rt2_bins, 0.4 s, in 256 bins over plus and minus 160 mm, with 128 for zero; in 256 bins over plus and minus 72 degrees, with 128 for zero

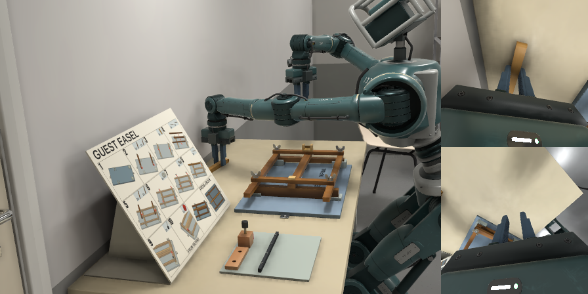R 362 -162 976, 0 -1 -100, -65 -76 0, 24. L 625 43 796, 0 -1 -100, -98 18 0, 17. Base. Camera 63 1736 1323, 30 -92 -26, -95 -30 -6

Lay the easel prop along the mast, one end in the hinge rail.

0 128 128 128 128 128 128 198 120 125 150 128 128 129 255 128 128 128
